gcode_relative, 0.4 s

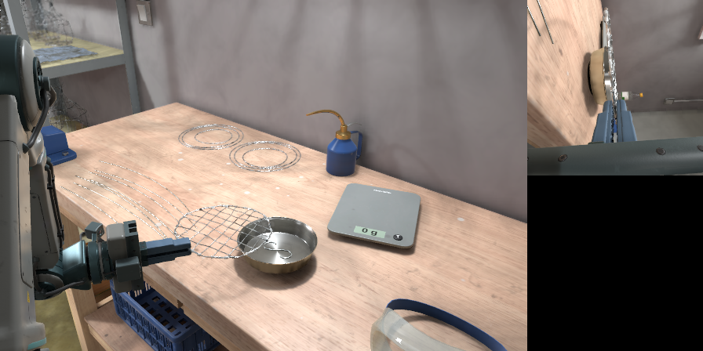R 441 230 65, 87 -49 -4, 4 -1 100, 4. Camera 62 -287 527, 67 58 -46, 65 -76 -1

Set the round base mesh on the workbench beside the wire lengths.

G91 G1 X-38.1 Y33.7 Z-22.8 A-1.0 B-1.4 C5.8 S0.2
